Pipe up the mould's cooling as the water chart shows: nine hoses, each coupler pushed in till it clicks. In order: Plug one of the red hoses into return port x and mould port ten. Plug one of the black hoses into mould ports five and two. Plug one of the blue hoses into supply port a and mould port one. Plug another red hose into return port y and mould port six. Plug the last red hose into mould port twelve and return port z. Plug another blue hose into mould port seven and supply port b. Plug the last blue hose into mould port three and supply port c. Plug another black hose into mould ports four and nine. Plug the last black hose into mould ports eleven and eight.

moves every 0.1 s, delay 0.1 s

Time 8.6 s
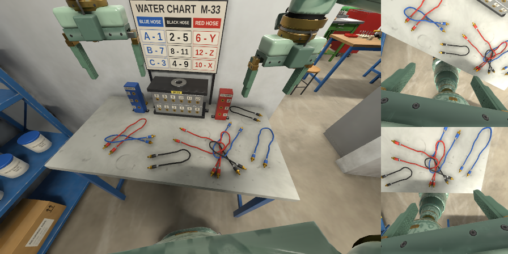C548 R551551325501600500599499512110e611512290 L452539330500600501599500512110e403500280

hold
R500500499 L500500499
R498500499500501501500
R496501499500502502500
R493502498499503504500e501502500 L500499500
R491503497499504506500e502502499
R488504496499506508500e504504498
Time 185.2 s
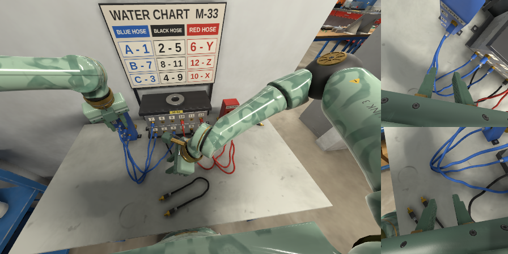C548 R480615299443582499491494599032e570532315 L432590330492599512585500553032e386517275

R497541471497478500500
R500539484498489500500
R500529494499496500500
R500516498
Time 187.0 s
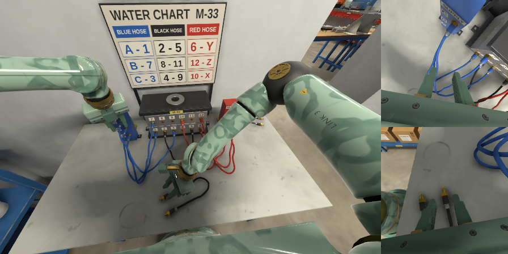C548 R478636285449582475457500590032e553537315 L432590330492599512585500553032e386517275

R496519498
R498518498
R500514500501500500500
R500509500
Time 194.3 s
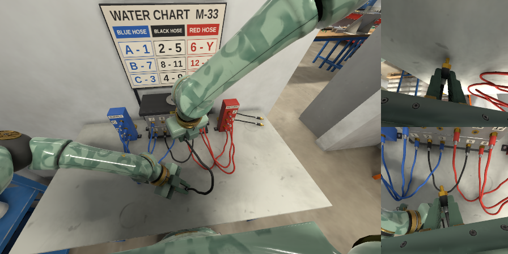C548 R495592320488597523588500547014e553490298 L496638289563577492530485594014e398562285

L486482504
L476471506500501500500
L470465508500502501500
L465460511501504501500
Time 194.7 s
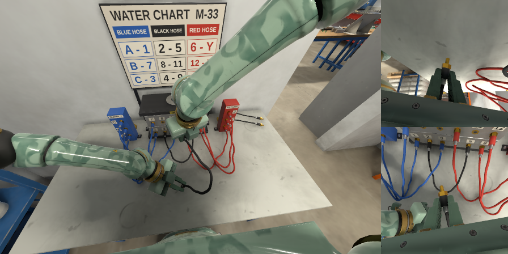C548 R495592320488597523588500547014e553490298 L490631291563577492530485594014e393555284

L461459512502507501500
L458459513503510502500
L456461513503512502500
L456463515505514503500
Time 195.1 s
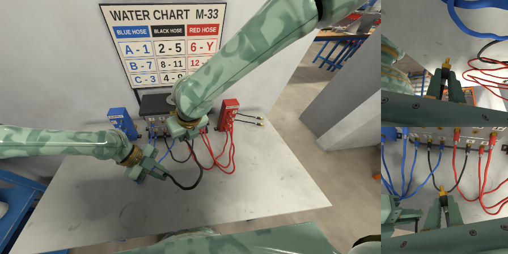C548 R495592320488597523588500547014e553490298 L474615296560579489539483591014e381542274

L456466517507517505500
R502501505504502500500e498500499 L457471519511519509500
R505502510510505499500e493499498 L461476521515518512500
R509505510518508498500e484499497 L468482522520517514500
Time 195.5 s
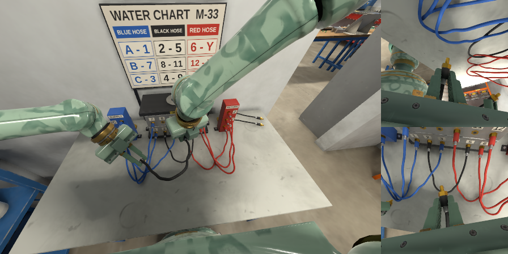C548 R495593320488596525589499546014e553490298 L456600302551584485559477577014e374535265

R509507509524510496500e467499493 L474487523523516515500
R496514510524512491500e444512494 L481491523526514515500
R480521514520513487500e432530498 L485494524528512513500
R471532517513512487500e444552511 L488496524529510511500
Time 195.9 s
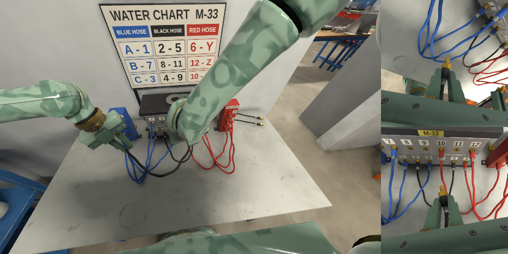C548 R497596325500585553594481530014e540491296 L444595311531595504580472553014e373529263

R473541520506510489500e468568523 L492498525530509509500
R488549523502506493500e494578532 L497503527531509506500
R502554525500503496500e515580531 L501509529530508504500
R510551525500502499500e526574525 L505519528524506502500
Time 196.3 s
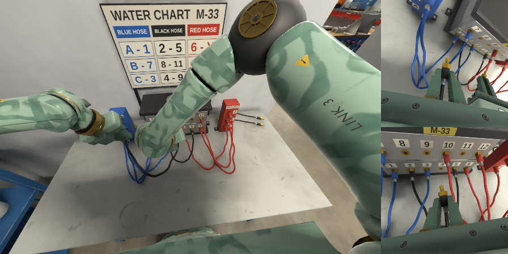C548 R488612334521577561592464513014e525517304 L441594322521589541590466528014e371532260

R513544522e527563516 L508526525517504500500
R513535516501500500500e524549509 L509526517509503499500
R511524511e517535504 L508520510
R506512505e510519501 L504511504
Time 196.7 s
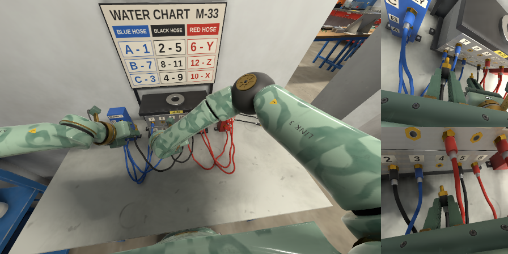C548 R492630342523576560592462512014e535543311 L443603332523576560592463513014e372541262

L502504501500500500500
hold
L500500499
hold
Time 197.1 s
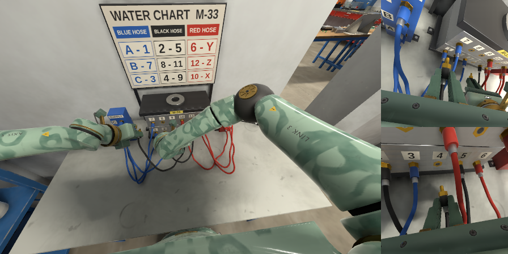C548 R493634344523576561592462512014e537548312 L444607334523576561592463512014e373543264

R501500500
R501500500
hold
R501500500
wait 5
R499499505501500499500
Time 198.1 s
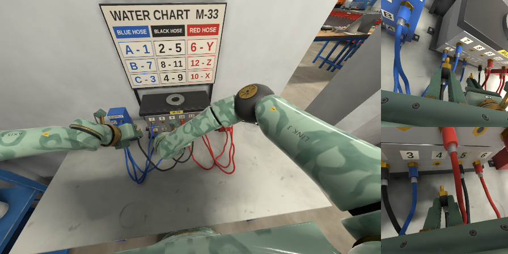C548 R493634344523576561592462512014e538549312 L444607334523576561592463512014e373543264

R498498510
R497497515501499499500e501507500
R497496518501499498500e504512500
R499497518
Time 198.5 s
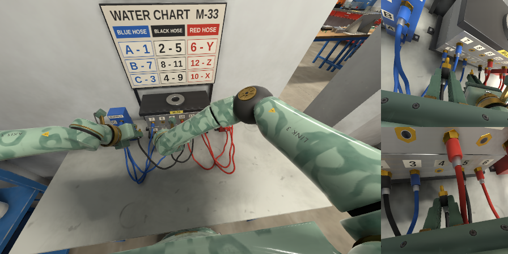C548 R492633349524575561591461512014e537550312 L444606334523576561592463512014e373543264

R500499514
R500501511
R500502509
R500502508
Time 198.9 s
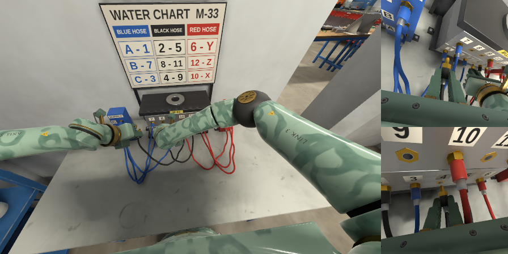C548 R492633355525575562591459512014e538553311 L444606334523576561592463512014e373543264

R500501507
R499500506
R500500508
hold
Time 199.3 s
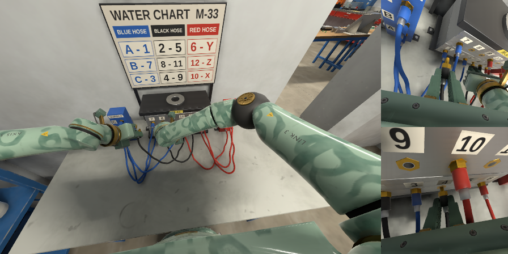C548 R491633357525575562591459512014e537554311 L444606334523576561592463512014e373543264

hold
R501501503
hold
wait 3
R500501506
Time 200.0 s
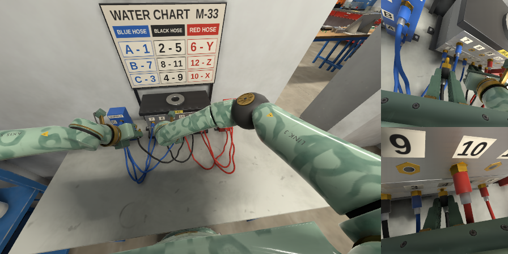C548 R491633358525575562591460512014e537554311 L444606334523576561592463512014e373543264

R500501510
R500501513
R500501515
R500501513
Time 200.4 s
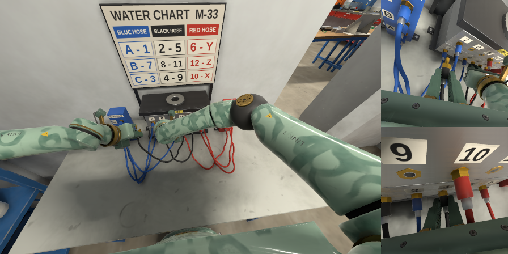C548 R491633360525575561591460512015e536554311 L444606334523576561592463512014e373543265

hold
hold
hold
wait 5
R501501505501499500500
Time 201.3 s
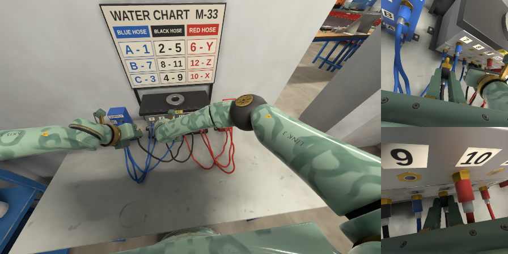C548 R491633360526576560591459512014e536555311 L444606334523576561592463512014e373543265

R501500500500500500510
R501500499500500500507
hold
hold
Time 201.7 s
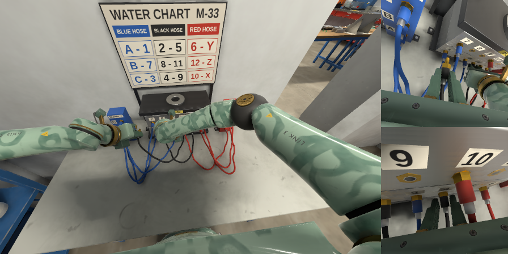C548 R491633359526576560591459512021e537554310 L444606334523576561592463512014e373543263

R499498498
R495488494
R490475488500500500500
R486460483499502500503e494472502
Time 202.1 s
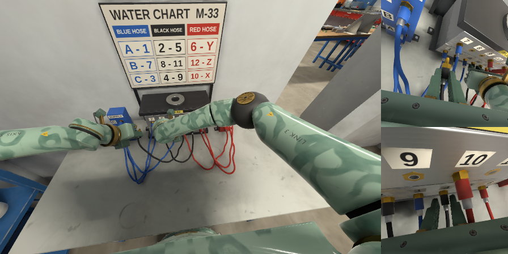C548 R490630358526576560591459512021e537553311 L444606334523576561592463512014e373543264

R483450481496504501505e491466501
R485444484489512503500e490465499
R491445490482521505503e490468496 L500498499
R501460501475528508500e492483496 L498490499500500501500
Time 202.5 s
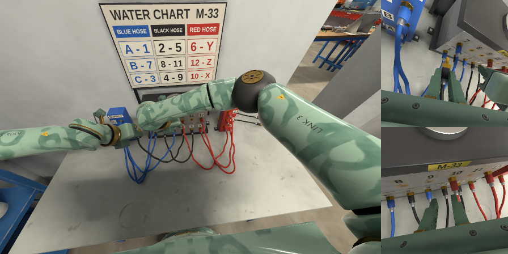C548 R484609351530582549593463505029e534540312 L444606334523576561592463512014e373543264

R512475510471531512500 L498482499500500503500
R530484510472532516500 L512488500499500508500
R544484504478531517503 L531499501499500514500
R557483496485527516500 L547504503498500517500e550491558
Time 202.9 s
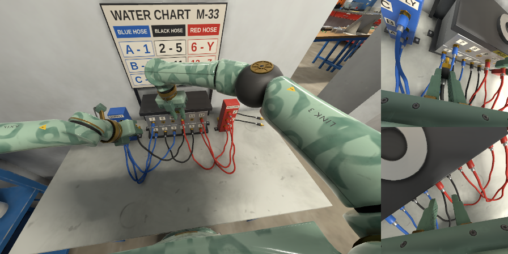C548 R492599354524597502594478474032e536537312 L447602334517578560594470513014e375540266

R564483488491523514500 L553504505498500516500e563488559
R566483481496521512500 L555503506498500515500
R565485479498518510500 L552504507498501512500
R560487480499515508500 L541512511498501509500
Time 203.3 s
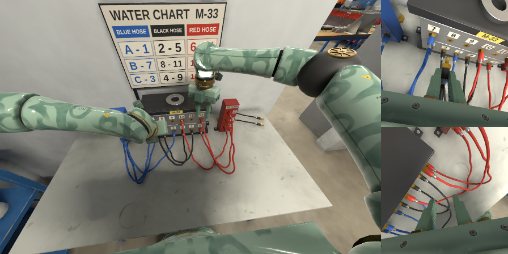C548 R517593348502599487584492447032e570532314 L468604337498581558599493513014e398536289

R553490483499513507500 L528522513498501506500
R539494487499510505500 L513525511
R526499491500507503500 L503521508500500500500
R513500494 L498512504
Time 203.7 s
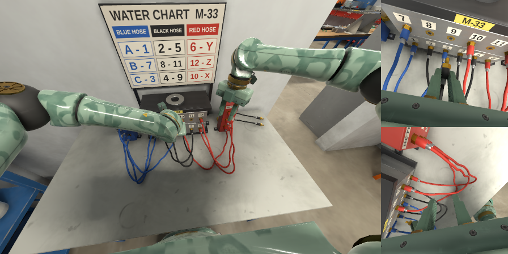C548 R536590342489599487574499433032e597530305 L478612342492582556599501513014e416540297

hold
R501500499499500500500
hold
hold
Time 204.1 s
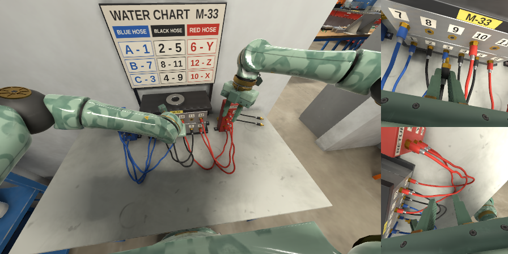C548 R539590341488598487573500432032e601531303 L478614343492582557599500513014e417543297

hold
hold
R499499499
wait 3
L500498504
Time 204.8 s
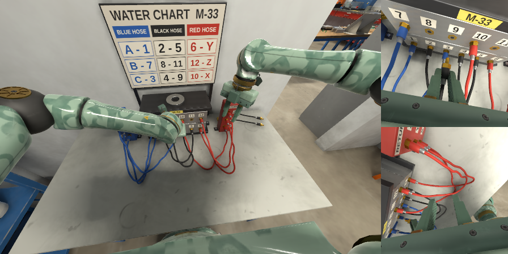C548 R538590341488598487573500432032e601531303 L478614343493582557599500513014e417543297

L500497510499500500500
L499497515
L498497517499500501500
L498498515
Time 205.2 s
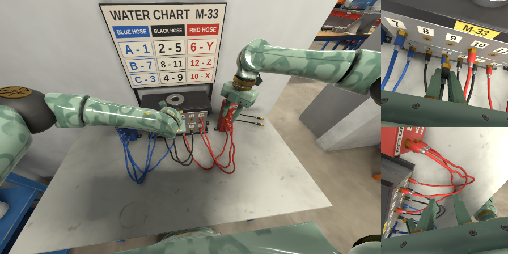C548 R538590341488598487573500432032e601531303 L477614348492583556599501513014e417542298

L499498512
L499500510
L499501509
L499502508e503500501
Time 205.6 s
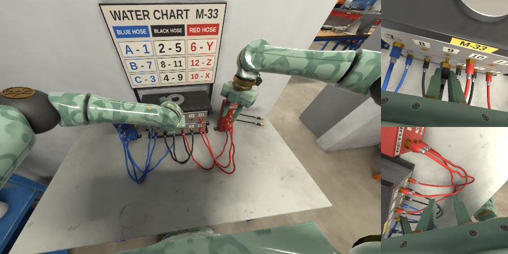C548 R538590341488598487573500432032e601531303 L477614353492583555599501513014e418543298

L499502507e503499501
R500499499 L499500506
L499500507
L499500507
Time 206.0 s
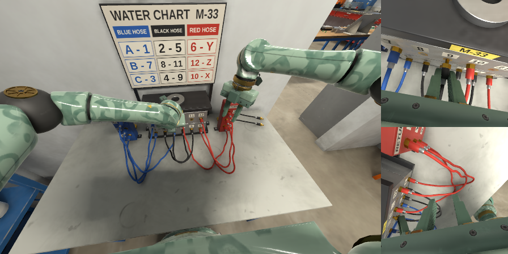C548 R538590341488599487573500432032e601531304 L476614355492583555599501513014e419543299

hold
hold
L499500507
L499500511
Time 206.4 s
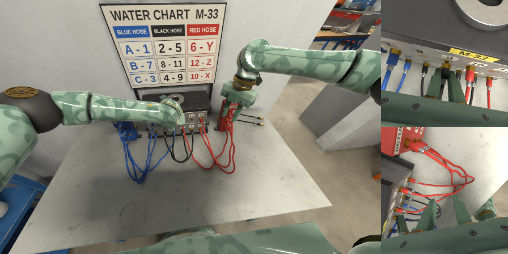C548 R538590341488599487573500432032e601531304 L476614356492583555599501513014e419543299

L499500514
L498500515
L499500512
hold
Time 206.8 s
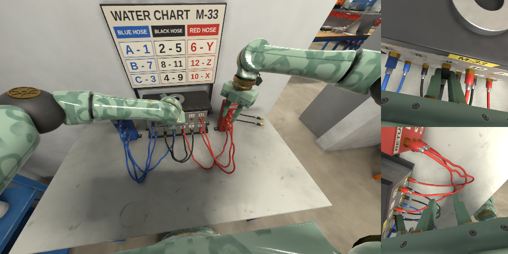C548 R538589341488599487573500432032e601531304 L476614358492584553599501513014e420543299

hold
hold
R502500501501493499500 L499499505502500500500
R504498499502484499500 L499499500500500500512
R507499497503474498500 L500499499
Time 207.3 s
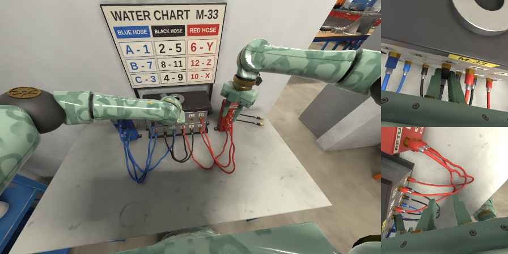C548 R539589341489599488575500434032e601531304 L476614358492584553599501513014e420543299

R508500493505467498500 L500497499
R509503492506461498500 L500488496
R509504492507458498500 L498476494499499500500
R509505493507457499500 L488469488492494499500
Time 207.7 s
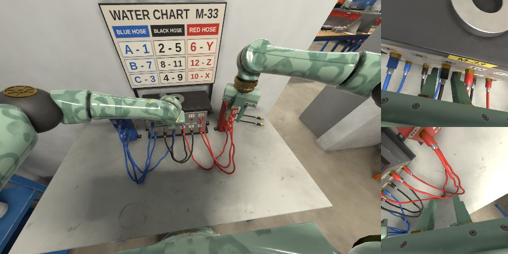C548 R542590338497600491597501474032e603532302 L476612357492584553599501513026e419542298

R509505492507456500500 L476468480484489497504
R508504492506457502500 L463479473477485494500
R508504492506456502500 L456490468473481492500
R507504493506457503500 L453498465472479490500
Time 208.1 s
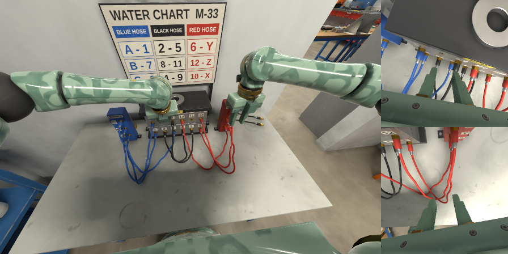C548 R545592335500600499593501537032e608537299 L467601349490593534596500526030e411533295

R507505493505457504500 L452500464474479489500
R507505492505456505500 L450501463478478489500
R506504491504456505500 L449500462483478490500
R506504490503457506500 L449499461489478492500
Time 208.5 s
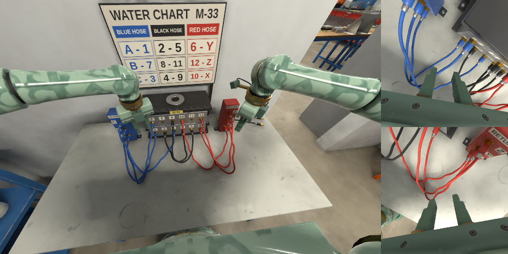C548 R548594332492600504553500585032e614543293 L447601334501600499584500554030e395531287

R506504489502457506500 L449499461493479495500
R507505489501456506500 L453500463496481497500
R507505489500457506500 L459501468497484498500
R507505490499461506500 L469503477498488499500
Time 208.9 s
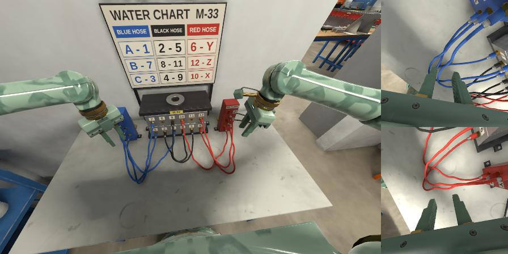C548 R551596328483598499493500600032e619548288 L427600319512599491565499576030e377532269

R506505491498466505500 L479505484498491500500
R505505493498474503500 L490504491
R503505495499482502500
R502503498500491501500 L499500499500500500500
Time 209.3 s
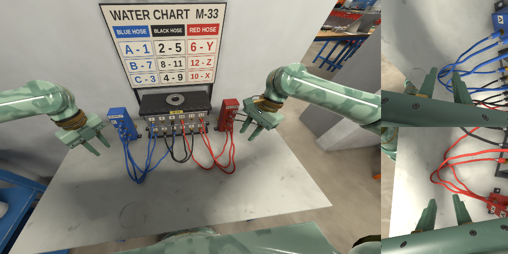C548 R553598324479597486446501584032e620551286 L418602312515598491554500584030e370533258

hold
hold
R500500499500500500500
hold
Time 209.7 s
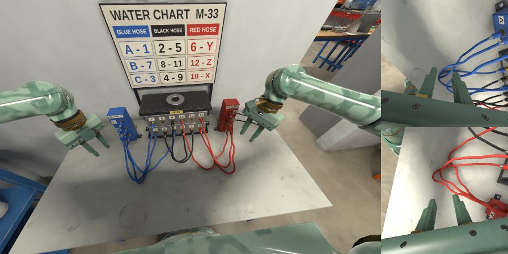C548 R554599324480597484439500579032e620551286 L418602312515598491554500584030e370533258

hold
B499495505
B499487513
B498478522
B497470530
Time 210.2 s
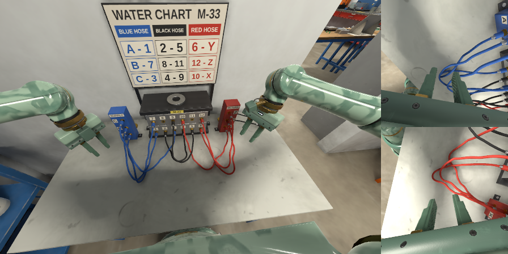C548 R554599324480597484439500579032e620551285 L418602312515598491554500584030e370533259

B497462538
B497455544
B496451549
B496447553
